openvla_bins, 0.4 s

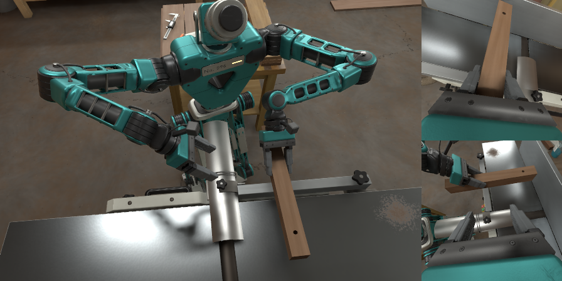R -1 56 743, 73 40 55, 5 78 -63, 78. L 205 89 861, 9 99 12, -99 11 -10, 51. Camera 1769, -1 -54 -84

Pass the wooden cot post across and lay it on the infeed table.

144 145 141 130 98 106 212 112 126 129 130 160 173 112
